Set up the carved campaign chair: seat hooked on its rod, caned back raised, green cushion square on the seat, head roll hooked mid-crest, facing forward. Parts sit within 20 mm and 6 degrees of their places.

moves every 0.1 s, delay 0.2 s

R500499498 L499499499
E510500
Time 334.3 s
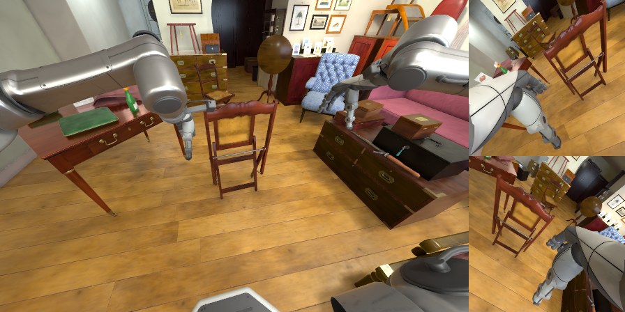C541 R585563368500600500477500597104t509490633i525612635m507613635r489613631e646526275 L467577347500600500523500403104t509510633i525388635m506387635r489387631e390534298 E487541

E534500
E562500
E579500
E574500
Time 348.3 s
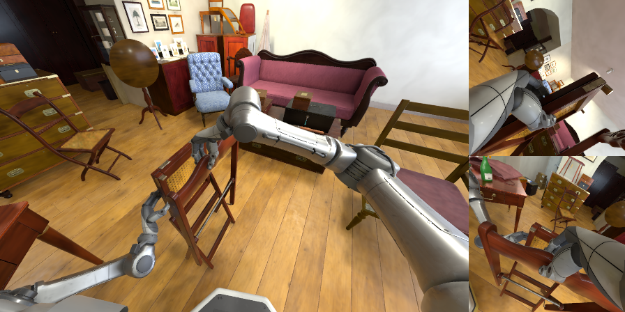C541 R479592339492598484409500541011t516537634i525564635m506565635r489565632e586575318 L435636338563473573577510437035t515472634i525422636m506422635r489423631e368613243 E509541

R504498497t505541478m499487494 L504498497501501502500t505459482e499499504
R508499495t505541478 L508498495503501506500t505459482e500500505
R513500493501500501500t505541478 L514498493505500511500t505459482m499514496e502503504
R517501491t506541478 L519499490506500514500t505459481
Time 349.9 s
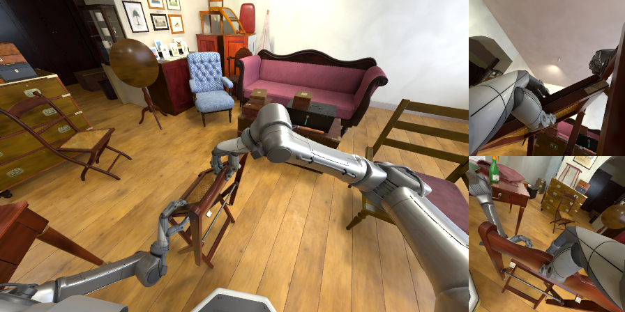C541 R494598332487598487409493540010t516537634i520563635m507564635r489564631e603583309 L455648329573500568545575452032t515472634i526424635m506423635r489424631e373620248 E509541

R506503497501501501500t505542477 L501523499507500517500t505458481
R504503498501501501500t505542477 L499525500507500516500t505457481r500506499
R504504499501501501500t504542477 L496525501507500516500t505457481
R504505498501501501500t504542477 L494526502507500517500t505457481
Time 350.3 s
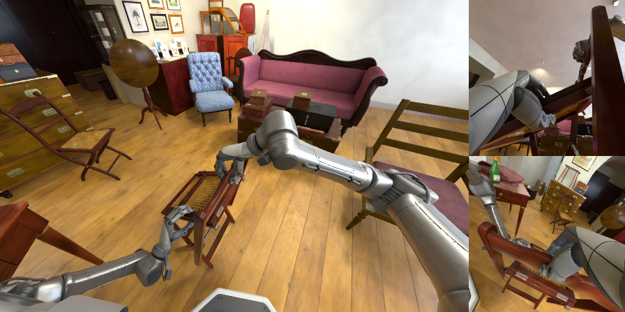C541 R497601331485598487409491540010t516537634i520563635m507564635r489564631e607587306 L457659329572511569523589461033t515472634i525424635m506423635r489424631e375621251 E509541

R505507498501501502500t504542477i501476489 L491528503507500517500t505457481r500507498
R505508498501501503500t504542477 L488530505507500516500t505457481
R507512497501501503500t504542477i500477489 L483530507506499514500t505457481
R508514496502500503500t504542478i498478490 L481527508505499512500t505457481
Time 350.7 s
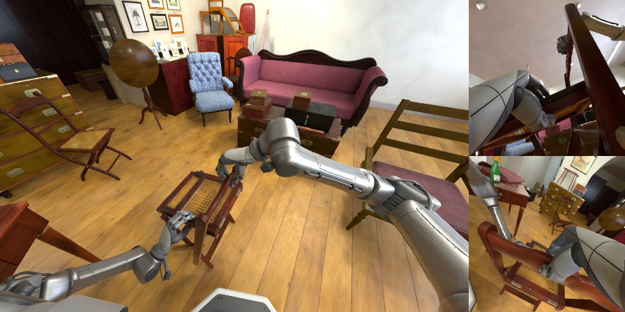C541 R498605330482598489409488540010t516537634i521563635m507564635r489564631e609591303 L455672330568521570499596472033t515472634i525424635m506423635r489424631e377622254 E509541

R508513496502500503500t504542477 L483519507502499507500t505457481
R507510496501500503500t503542477 L488510505t505457481r500506499
R504504496t504542477i495480491 L495504502t505457481
Rt504542477 L500501500t505457481
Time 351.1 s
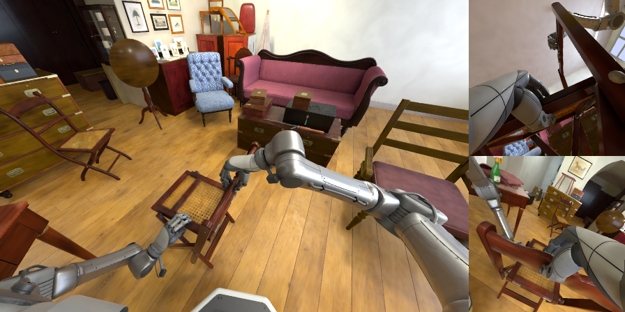C541 R500611330477597491410482540010t516537634i527562635m507563635r489564631e613597297 L447683333563527573481596481032t515472634i525424635m506423635r489424631e380624258 E509541

Rt504543477 L502500499499500499500t505457481m500513495
Rt504543477 Lt505457481r500507498
Rt504542477i495479491 L503499498t505457481
R499496499t504543477 L502499498t505458481
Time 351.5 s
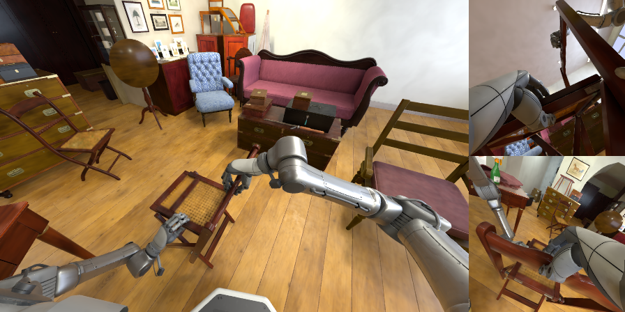C541 R501613329476597492410481540010t516537634i526562635m507563635r489564631e614599295 L444685334563527573481596480032t515472634i525424635m506423635r489424631e380624259 E509541

R494498502501500500500t504543477 L496502501t505457481
R489500505501500501500t504543477i497479490 L490505505499499500500t505457481r500506499
R487503507501500502500t504542477i497478490 L486507507t505457481
R487505506501500502500t504542477i495479490e485510503 L486508506t505457481
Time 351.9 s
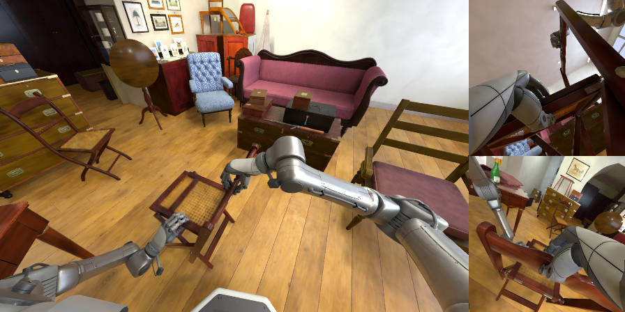C541 R499613330475597492410480540010t516537634i525563635m507563635r489564631e613599296 L443686335563527573481596480033t515472634i525424635m507423635r489425631e380624260 E509541

R486502505501499502500t504543477i492481492 L487507507t505457481r500506499
R488501504t504542477i494479490 L487506508t505457481
R494502503t503540479i499476489r500492497 L491504506t504458481i498525492
Rt503539479m499485493 Lt504459482m500514495r500507498
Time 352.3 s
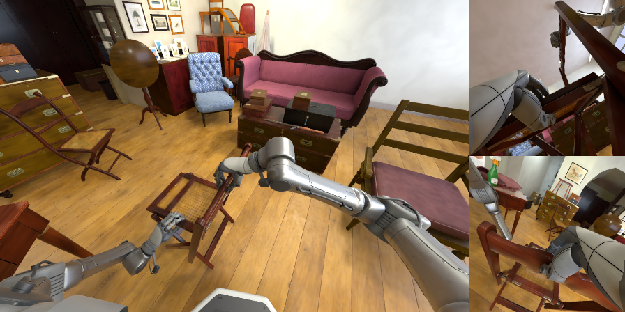C541 R493614333472596493411477539010t517539634i524564636m507565636r489565632e607603298 L437689338563527573482596480033t515471634i525423635m506423635r488426632e383626262 E509541

Rt503539479 Lt504460483m500515495
R502503499t503539479i501473487 Lt504460482i497527492
Rt501530486i503478490m500488495r500494498 Lt502469489i498521495m499512497r500505499
R502502499t500511497i500493498m500496499r500498499 Lt500489497i499507499m500504499r500502500
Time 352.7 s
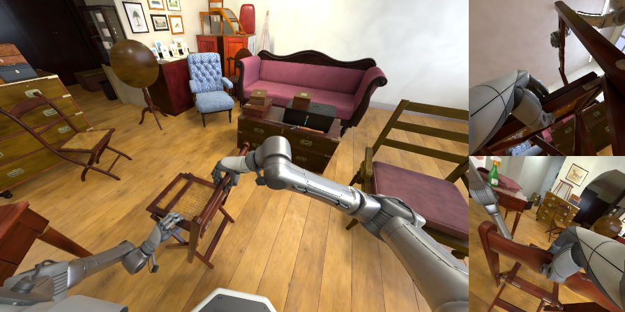C541 R491614334472596494411476538010t517539633i519565635m506565635r488565632e605603299 L435690338563527573482596480032t515470633i525421635m507422635r488426632e384627263 E509541

R502501498t500499500i495500500m499500500r500501500 L496501503t500501500i501500500m500499500r500499500
R501500499i496501500m499501500 L496501502i500499500
Lt500501500r500499499
R501499500t500500499i499500500m500501500r500501500 L499500499t500501500i499501500m500500499r500499500
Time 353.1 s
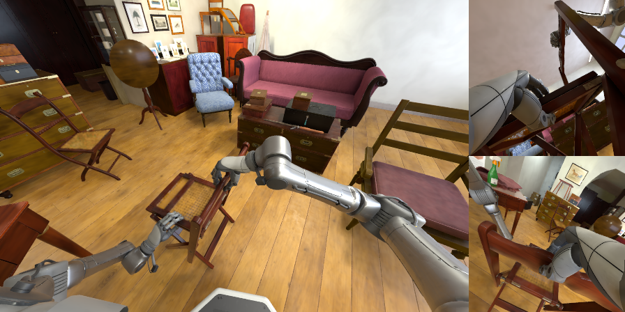C541 R492614334472596493411477539013t516537634i520567636m506567636r488567632e605602299 L435690339563527573481596480036t515471633i526419635m507420635r488425632e384627263 E509541

R502496500t500498500i499502500m500503500r500503500 L498500496t500503500i499500500m500498500r500497500
R506483500t499492500i500506500m500506500r500507500 L493500485t499508500i499496500m500493500r500491500
R509468501t498489500i501509499m501508499r500508499 L489499474t498512500i499492499m500490499r500490499
R510463501t498489500i503511499m501509499r500509499 L487499469t498512500i499489499m499488499r501489498
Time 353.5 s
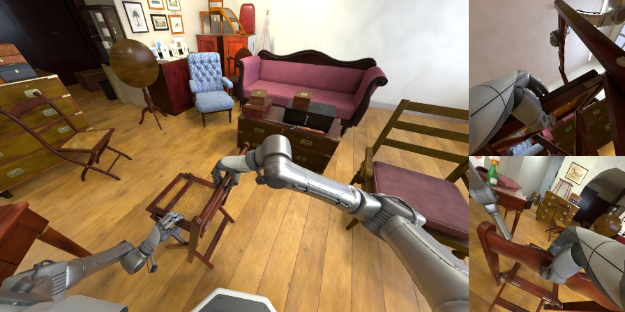C541 R492614334473596493411477539016t516536633i519568636m506568636r488568632e605602299 L434690338563528573481596480039t515473633i525416636m507418635r488423632e383626263 E509541

R509468501t498490501i503511500m500510500r500509500 L489499474i500494500m499495500r501493499
R506481501t498490500i502512500m500510500r500510500 L494499485i500500501m500501501r500498500
R503493500t498490500i503511500m500510500r500510500 Li501504501m500504501r500502501
Ri503506500m500506500 L501499499i500504500m500504500
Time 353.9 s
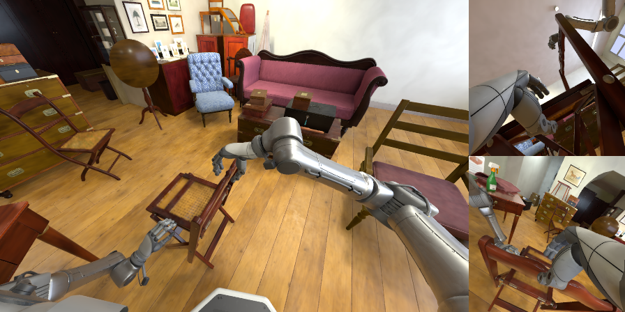C541 R496600335473596493411477539044t514522634i522582635m506581635r488581631e608593303 L429690327562528573481596479064t513486633i524406635m506407635r489409631e379624256 E509541

Ri502501500 Li500503500
hold
Li500501500
R501497499 L500495500497500501500m500501500
R501494499 L499489501492500502500
